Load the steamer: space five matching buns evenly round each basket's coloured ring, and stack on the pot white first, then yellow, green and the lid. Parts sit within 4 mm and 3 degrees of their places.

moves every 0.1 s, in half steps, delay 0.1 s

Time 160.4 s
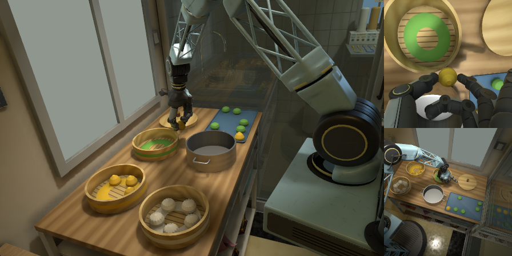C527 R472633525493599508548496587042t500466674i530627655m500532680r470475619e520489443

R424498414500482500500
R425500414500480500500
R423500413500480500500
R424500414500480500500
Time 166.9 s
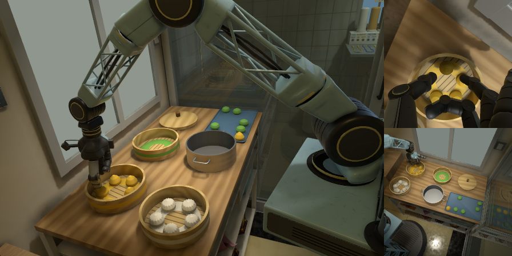C527 R404638446489599502487496599053t500462676i530628654m500538678r470475619e494500409

R592458559498494499500
R598476561498494499500
R599490564499494497500
R601494563501494498500
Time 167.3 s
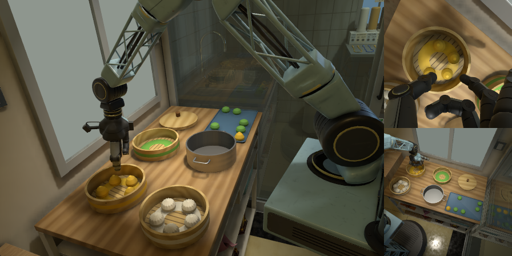C527 R423630458488599501483496598053t500462676i530628654m500538678r470475619e507488414

R601498563
R601500563500496500500
R600500564499494497500
R600500564499494497500
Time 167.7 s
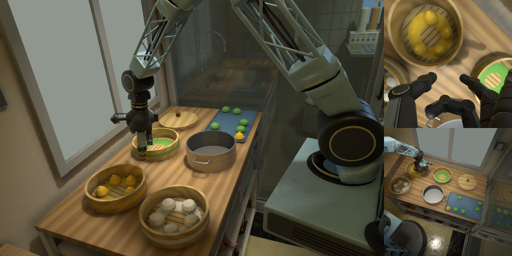C527 R443630471488599501479496598053t500462676i530628654m500538678r470475619e518481421

R601500563501494498500
R602500561500494500500
R601500563500494500500
R600500564
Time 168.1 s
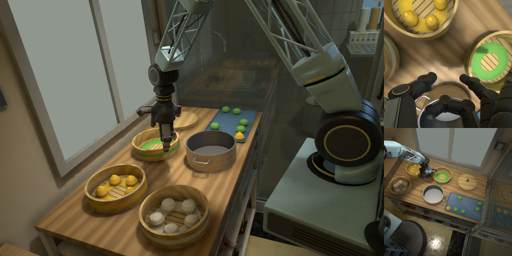C527 R464630483488599501474496597053t500462676i530628654m500538678r470475619e529477429

R601500563501496498500
R601500563501494498500
R602500561499494497500
R601500563498494499500
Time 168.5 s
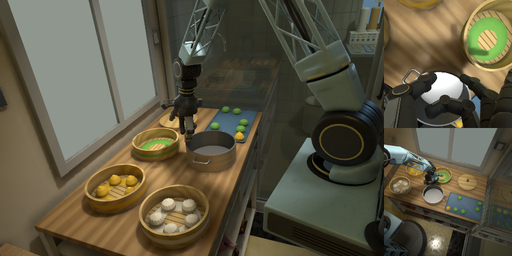C527 R484630496488599501471496596053t500462676i530628654m500538678r470475619e539474436

R601500563500494500500
R601500563501494498500
R601500563501496498500
R601502563501496498500
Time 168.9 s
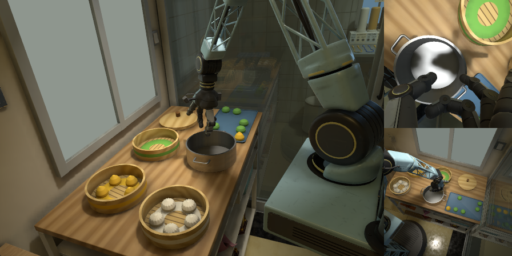C527 R504630509489599500467497594053t500462676i530628654m500538678r470475619e548473443

R601504563500494500500
R599508562500494500500
R599514562501494498500
R598522559501494498500
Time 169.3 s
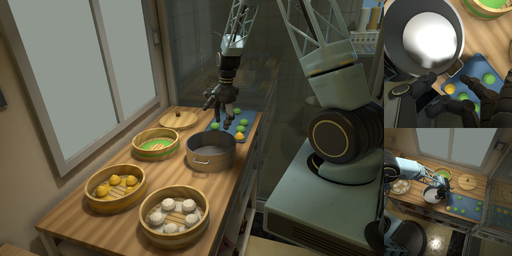C527 R525631522488599499463496593053t500462676i530628654m500538678r470475619e557474450

R591534556
R578544550500496500500
R552548532
R526542516501498498500
